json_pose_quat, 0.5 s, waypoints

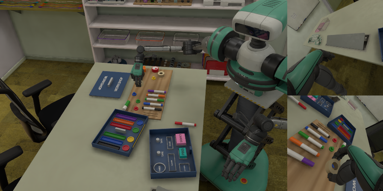R 358 -599 86, 1 0 -100, 79 61 0, 41, tips 15 18 124, 24 73 125, 6 74 125, -10 40 58, -21 40 53. L 552 294 246, 1 0 -100, -100 0 -1, 96, tips 15 12 123, 21 -106 124, 4 -106 125, -13 -107 122, -28 -104 102. Base. Camera 1216 642 1196, -45 -63 -63, -78 62 -6
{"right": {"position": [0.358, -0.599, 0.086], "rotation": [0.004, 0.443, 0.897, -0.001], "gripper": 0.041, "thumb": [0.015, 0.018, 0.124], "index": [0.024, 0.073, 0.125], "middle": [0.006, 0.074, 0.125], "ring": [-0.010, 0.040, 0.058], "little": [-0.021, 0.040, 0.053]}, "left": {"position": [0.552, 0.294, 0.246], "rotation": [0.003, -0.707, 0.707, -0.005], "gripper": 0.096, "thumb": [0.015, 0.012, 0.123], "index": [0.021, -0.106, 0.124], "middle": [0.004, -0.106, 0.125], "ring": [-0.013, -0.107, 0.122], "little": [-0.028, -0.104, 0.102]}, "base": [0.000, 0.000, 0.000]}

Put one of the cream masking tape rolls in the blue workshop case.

{"right": {"position": [0.417, -0.488, 0.095], "rotation": [0.002, 0.442, 0.897, 0.001], "gripper": 0.027, "thumb": [0.016, 0.033, 0.122], "index": [0.023, 0.066, 0.123], "middle": [0.006, 0.067, 0.123], "ring": [-0.010, 0.041, 0.057], "little": [-0.021, 0.042, 0.051]}}
